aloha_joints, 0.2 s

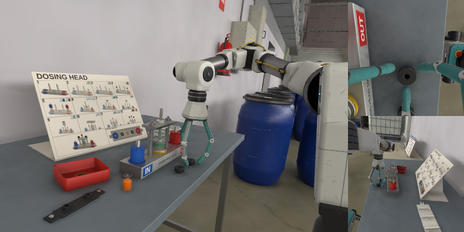R joints 119 42 -113 119 -80 75 101, 422 -100 17, 0 0 -100, -88 47 0, 43, tips 0 -28 200, 24 14 199, -24 14 199. Torso joints 256. Base. Camera 113 584 308, 48 -85 -19, -86 -51 9
[2.077, 0.726, -1.980, 2.072, -1.393, 1.313, 1.754, 0.24, 0.000, -0.028, 0.200, 0.024, 0.014, 0.199, -0.024, 0.014, 0.199, 0.256, 0.000, 0.000, 0.000]

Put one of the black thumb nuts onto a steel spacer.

[2.076, 0.726, -1.981, 2.072, -1.393, 1.313, 1.754, 0.23, 0.000, -0.025, 0.200, 0.022, 0.013, 0.199, -0.022, 0.013, 0.199, 0.256, 0.000, 0.000, 0.000]
